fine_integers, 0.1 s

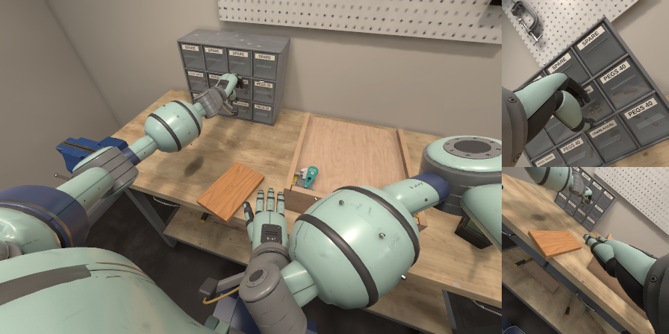R 301 62 102, 20 5 -98, 96 21 21, 30, tips 56 104 74, 27 144 96, 4 153 102, -17 145 97. L 808 319 150, 72 1 -70, -70 0 -72, 35, tips 15 -21 124, 24 -71 125, 6 -70 125, -10 -40 66. Camera 123 26 535, 63 22 -74, 33 -94 0
30067,6231,10154,18821,23395,2531,2952,5592,10398,7415,2718,14365,9638,440,15336,10238,-1730,14456,9707,80792,31917,14988,-17536,17443,-7358,3469,1492,-2112,12438,2361,-7128,12478,643,-7035,12467,-980,-4006,6586

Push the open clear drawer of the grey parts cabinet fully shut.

30119,6245,10153,18824,23399,2523,2903,5601,10409,7426,2690,14357,9631,434,15351,10220,-1723,14444,9721,78715,31976,15863,-17607,17533,-7282,4970,1498,-1494,12435,2356,-7932,12523,691,-7960,12463,-979,-3993,6582
